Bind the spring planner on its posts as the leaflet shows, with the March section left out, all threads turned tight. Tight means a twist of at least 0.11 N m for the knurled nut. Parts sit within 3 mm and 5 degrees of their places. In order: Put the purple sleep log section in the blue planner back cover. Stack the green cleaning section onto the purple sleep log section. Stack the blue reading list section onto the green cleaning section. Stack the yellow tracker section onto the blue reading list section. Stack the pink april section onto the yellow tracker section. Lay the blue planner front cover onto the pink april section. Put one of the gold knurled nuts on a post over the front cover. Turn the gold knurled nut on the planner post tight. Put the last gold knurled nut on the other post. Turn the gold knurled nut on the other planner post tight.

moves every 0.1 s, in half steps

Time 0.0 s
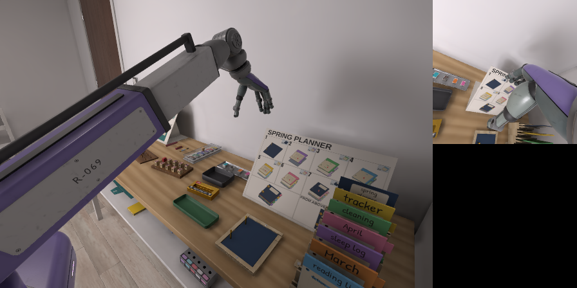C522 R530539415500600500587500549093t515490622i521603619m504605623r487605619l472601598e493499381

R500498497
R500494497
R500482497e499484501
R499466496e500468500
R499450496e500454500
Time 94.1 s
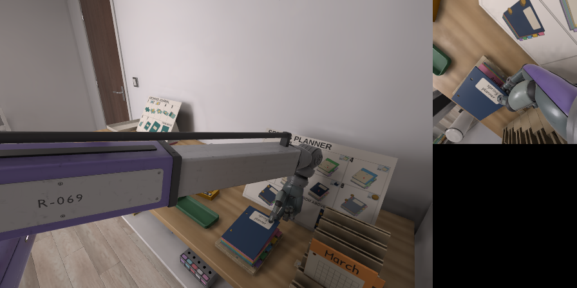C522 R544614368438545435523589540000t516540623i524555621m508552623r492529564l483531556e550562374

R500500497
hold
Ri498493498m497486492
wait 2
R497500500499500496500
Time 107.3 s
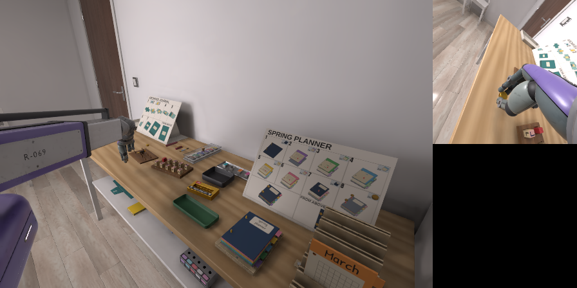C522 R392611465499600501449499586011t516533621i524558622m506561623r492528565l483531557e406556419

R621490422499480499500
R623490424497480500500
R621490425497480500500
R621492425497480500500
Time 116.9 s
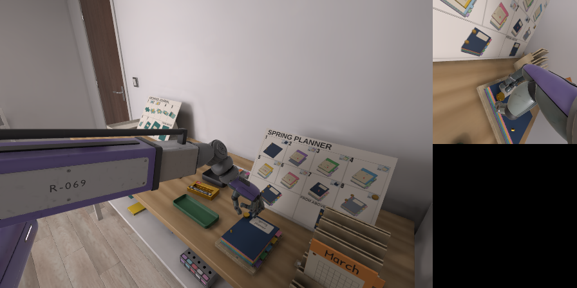C522 R526614377500599488600499491032t515524622i523571623m506571623r491532578l482532570e482558366

R495498494504380499500
R495498494504386499500
R497498494503394500500
R499498493503400500500
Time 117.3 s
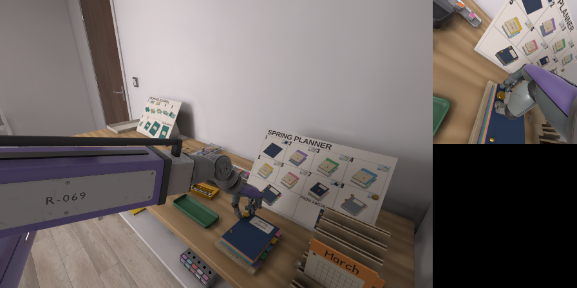C522 R525614377507599491580499561032t515524622i523571623m506571623r491532578l482532570e482558348

R500496494503402500500
R500496494504400499500
R502496496506394500500
R502496496504388502500
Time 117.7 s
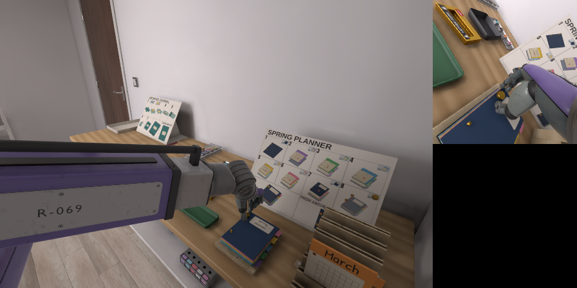C522 R525614376511599498525499597032t515524622i523571623m506571623r491532578l482532570e493558337

R502496496503380503500
R502498496503376503500
R503498497503374503500
R504498496500376503500
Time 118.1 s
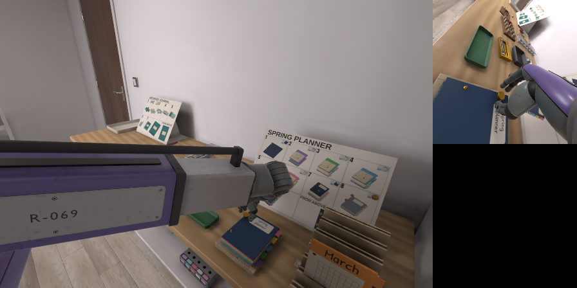C522 R525614376509599507448498585032t515524622i523571623m506571623r491532578l482532570e514558338

R504496496500374503500
R504496496500376503500
R504498499498376504500t500501500i500497500m500499500
R504504499497390503500
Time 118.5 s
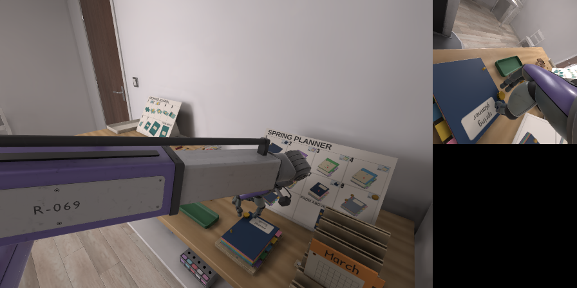C522 R526614376501599512402499521031t515524622i523570623m506570623r491532578l482532570e531559353

R503508500497408503500t500507499i500494499m500497499r500499498l501500499
R499508499499442501500t500502500i500496500m500498500r500500499l501501500
R499504499t500504500i500494499m500496500
R497500497499494501500t500503501i500496500m500496501
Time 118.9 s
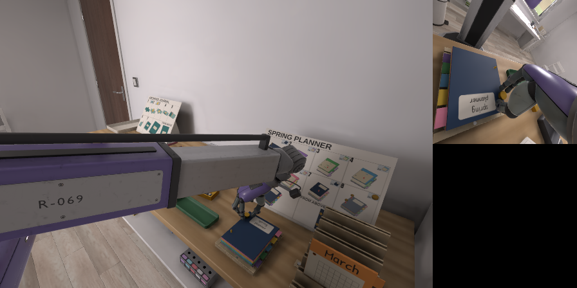C522 R526615376497599511401498488022t515528622i523564623m506567623r491532578l482532570e534561364

R499498499i500495499m500496500l500500501
Rt500504500m500495500
Rt500505500i500497500m500495500
Rt499505500i500503501m500495500
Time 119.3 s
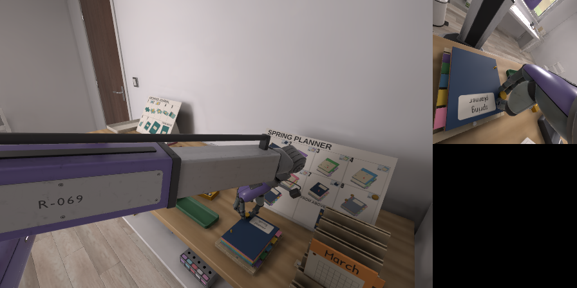C522 R526615376496599510401497488015t516532622i524561623m506563623r491532578l481532570e534561365

Rt500503499i500501500m500499499
Rt501510496i499497499m500496497r500499497l501500498
Rt502516493i499493498m500492496r500499496l502499496
Rt501517493i499493498m500491496r500499496
Ri499493498m499490496r500499496l502500496
Rr500499496l502500496
Rr500499496
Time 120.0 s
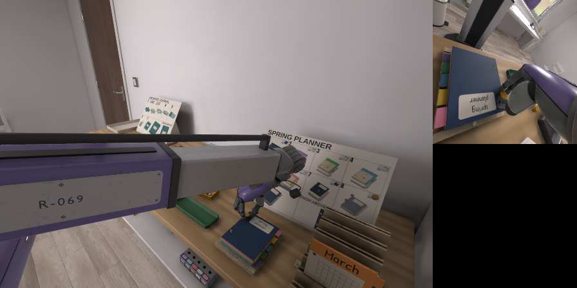C522 R526616376496599510401497488012t516534621i523561622m506562622r491530573l483531564e534561365

Rr500499496l501499496
Rr500499496l500499496
hold
R500496497500510500500r500499496l500500497
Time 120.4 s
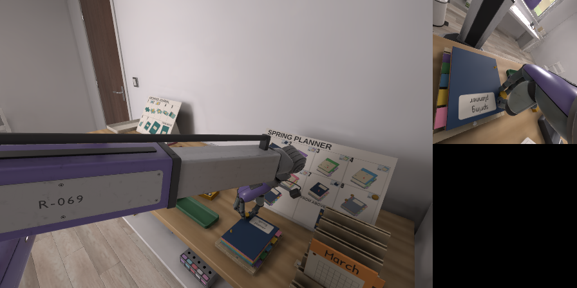C522 R526616376496599510401497488012t516534622i523561622m506562622r492529569l483530559e534561365

R497496497500534500500r500500496
R497498497501566499500
R494498497501596499500r500500496l501501499
R494496497500614500500
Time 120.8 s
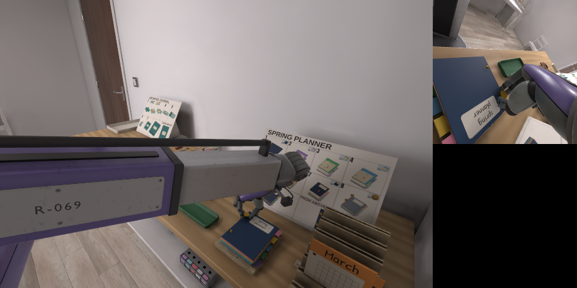C522 R526616376502599511406498533012t515534621i523561622m506562622r492529566l483531557e532561355

R496496498500622500500
R496496498501626499500
R496496501501626499500
R496498501501626499500
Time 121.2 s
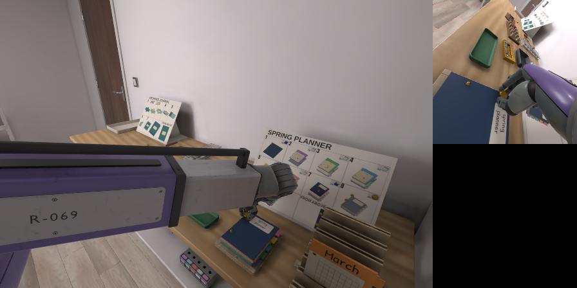C522 R525616376508600505459498591012t515534621i524561622m506562622r492529565l483531556e517560340

R499498501501626499500
R499498501503624497500
R499498501502618496500
R499498501500612497500
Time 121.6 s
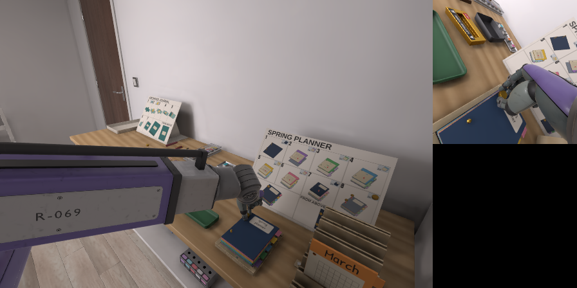C522 R525616376509600498536498593012t516535621i524561622m506562622r492529565l483531556e496559337

R501498501500606497500
R501498501500600497500
R501496501500598497500
R504496502497602497500
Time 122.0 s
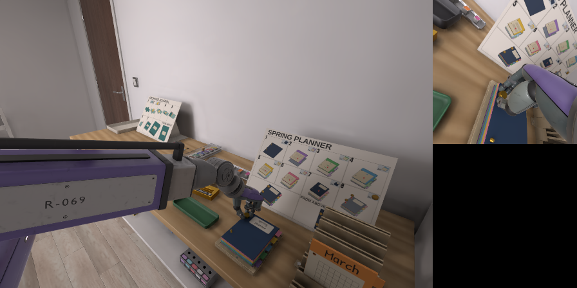C522 R525616377506600493585499552012t516535621i524561622m506562622r492529565l483531556e483559345

R504496502497608497500
R506496500497616497500
R507496499497622497500
R507496499497624497500
